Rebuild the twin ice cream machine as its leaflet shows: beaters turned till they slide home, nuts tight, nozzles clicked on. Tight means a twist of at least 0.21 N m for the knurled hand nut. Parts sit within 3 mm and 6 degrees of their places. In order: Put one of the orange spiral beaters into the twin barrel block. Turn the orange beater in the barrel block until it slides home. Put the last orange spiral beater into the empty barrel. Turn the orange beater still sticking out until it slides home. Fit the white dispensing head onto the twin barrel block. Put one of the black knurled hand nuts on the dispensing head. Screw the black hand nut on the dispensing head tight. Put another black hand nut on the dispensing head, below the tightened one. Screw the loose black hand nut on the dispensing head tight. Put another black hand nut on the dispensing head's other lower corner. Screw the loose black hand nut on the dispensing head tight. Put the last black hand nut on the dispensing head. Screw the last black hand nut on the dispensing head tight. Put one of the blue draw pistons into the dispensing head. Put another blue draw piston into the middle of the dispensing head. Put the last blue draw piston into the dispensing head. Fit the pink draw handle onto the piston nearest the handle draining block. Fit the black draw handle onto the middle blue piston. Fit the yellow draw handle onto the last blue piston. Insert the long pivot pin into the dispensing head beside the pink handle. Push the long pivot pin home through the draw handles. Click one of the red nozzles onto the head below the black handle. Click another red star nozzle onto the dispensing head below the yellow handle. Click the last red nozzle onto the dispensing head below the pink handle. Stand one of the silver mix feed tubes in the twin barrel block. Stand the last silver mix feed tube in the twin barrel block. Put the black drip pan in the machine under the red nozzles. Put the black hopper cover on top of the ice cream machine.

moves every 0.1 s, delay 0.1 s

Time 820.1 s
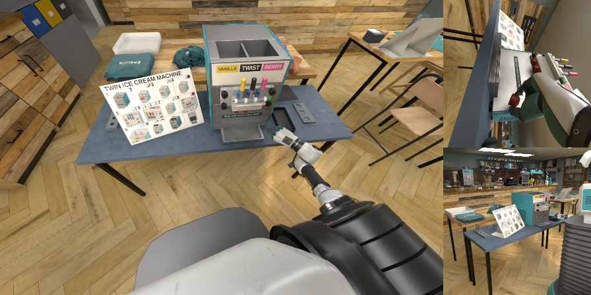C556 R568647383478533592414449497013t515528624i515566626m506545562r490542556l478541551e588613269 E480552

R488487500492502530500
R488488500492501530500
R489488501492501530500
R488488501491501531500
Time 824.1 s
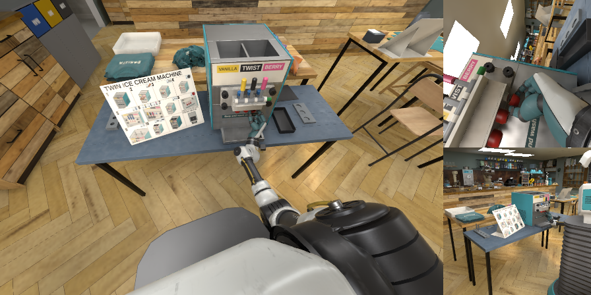C556 R540623392457444571585500552013t515528624i515566626m506545562r490542556l478541551e547628271 E480552

R500494498
R500495498
hold
R499497499
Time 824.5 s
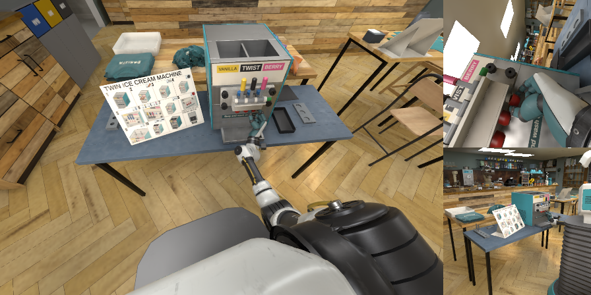C556 R540621392457444571585500552012t514528624i515566626m506545562r490542556l478541551e548628271 E480552

hold
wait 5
R499497498
R500497498
R500497497
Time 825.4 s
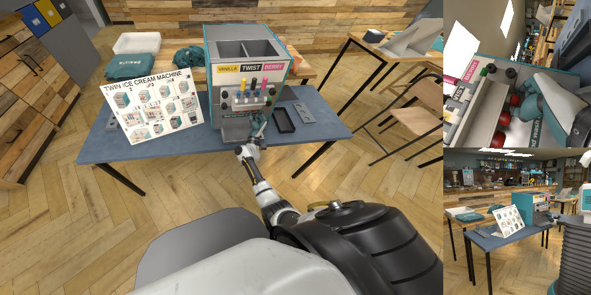C556 R540621392457444571585500552012t514528624i515567626m506545562r490542556l478541551e548628270 E480552

R501497496
hold
R501498497
hold
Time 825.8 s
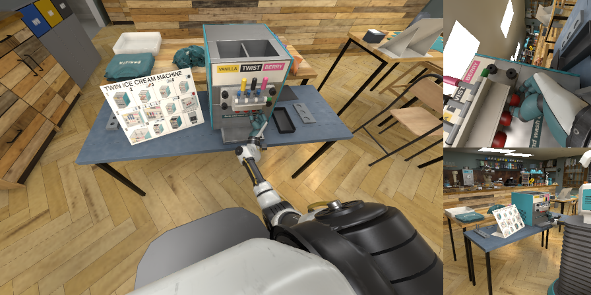C556 R541621391457444571585500552012t514528624i515566626m506545562r490542556l478541551e549628270 E480552

Rt503512497
hold
hold
hold
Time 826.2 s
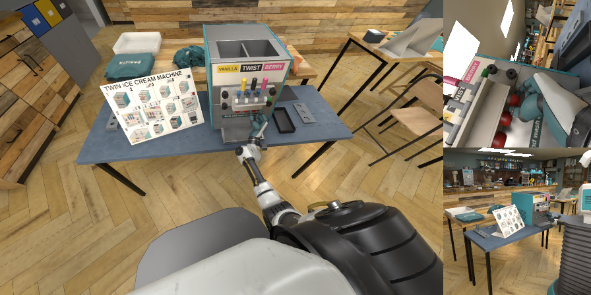C556 R541621391457444571585500552012t514528624i515566626m506545562r490542556l478541551e549628270 E480552

hold
hold
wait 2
R501497497
R501497496
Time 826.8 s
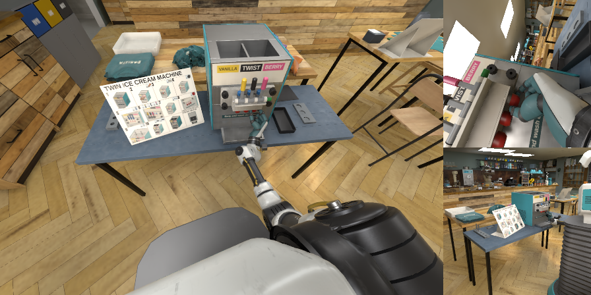C556 R541621391457444571585500552012t514528624i515566626m506545562r490542556l478541551e549628269 E480552

R501497496
R502497496500500500500
R502497496
hold
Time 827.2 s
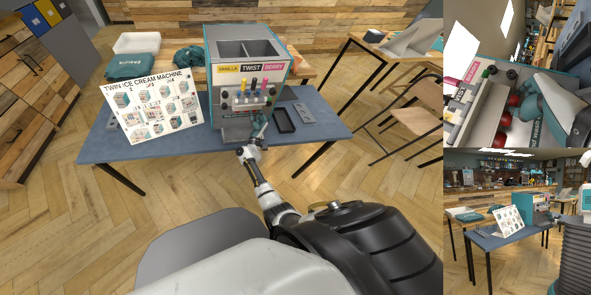C556 R541621390457445571585500552013t514528624i515566626m506545562r490542556l478541551e550628268 E480552

R501498496t505512497
hold
hold
hold
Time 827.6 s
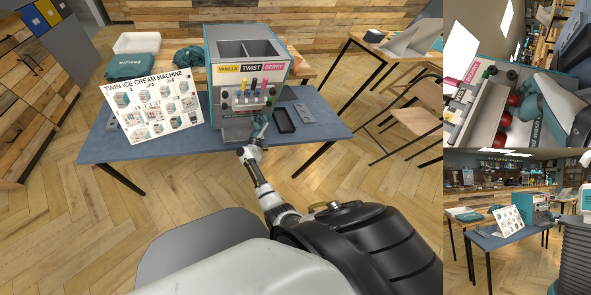C556 R542621390457445571585500552013t515528624i515566626m506545562r490542556l478541551e550628268 E480552

hold
hold
hold
hold
hold
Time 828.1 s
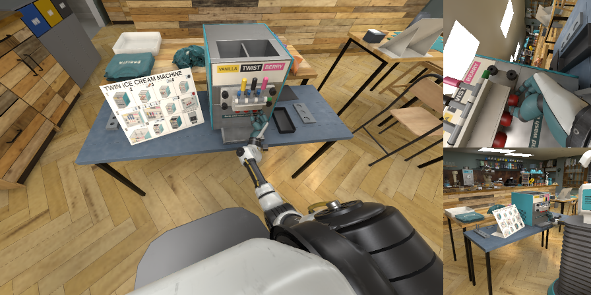C556 R542621390457445571585500552013t515528624i515566626m506545562r490542556l478541551e550628268 E480552

Rt504520494i503481494m500500501
R501497498t505530488i505471488
R500497498t506532487i506470487
R500497499t506532487i504469487
R499496499
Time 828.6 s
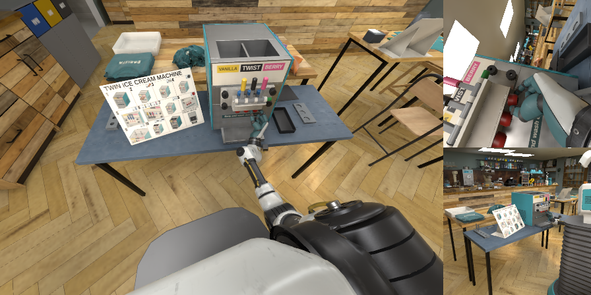C556 R542621390457445571585500552011t514529624i515565625m507545563r490542556l478541551e550628268 E480552

R500496499
hold
R500495499
R500494499
R500493499
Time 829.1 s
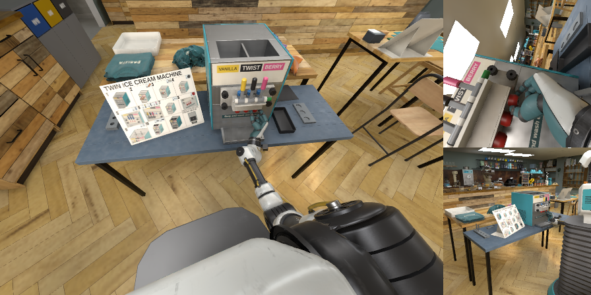C556 R542621390457445571585500552011t514529624i515565625m507545563r490542556l478541551e550628268 E480552

R499493499
R499492499
hold
Rt509532487m500500499
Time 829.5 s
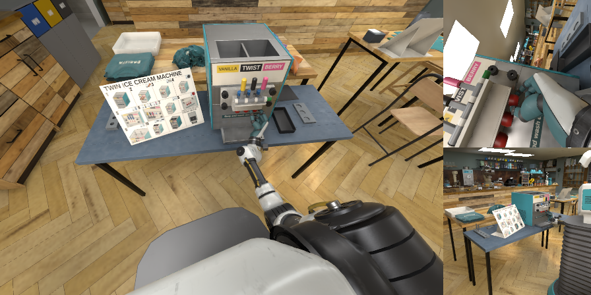C556 R541620390457445571585500552011t513529624i515565625m507545563r490542556l478541551e550628267 E480552

R500494498
hold
hold
hold
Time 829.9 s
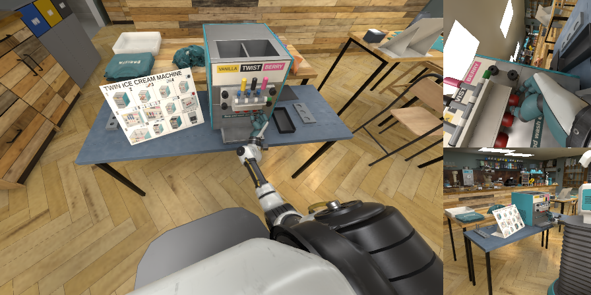C556 R541620390457445571585500552011t513529624i515566625m507545562r490542556l478541551e550628267 E480552

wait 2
Rt505517495i502484495
R500496499t500501500i500499500
R500498499t500498500i500502500
R499500499t501496500i500504500
R499503499t501497500i500504500
R499504499499500500500
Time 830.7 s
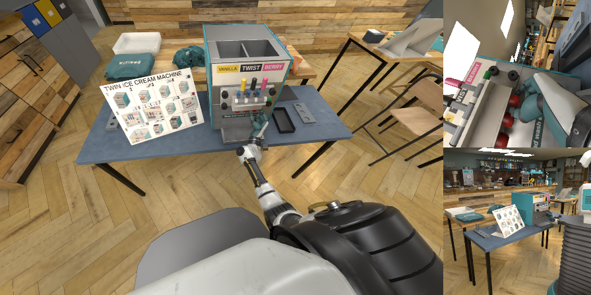C556 R541620390457444571585500552017t513525624i515570626m507545562r490542556l478541551e550628269 E480552

R500506498t500497500i500501500m500500501r500500501
R501507496i500499500m500499502r500499502l500500502
R503509493t501499500m500499504
R505510491m500499507r500500502l501497503
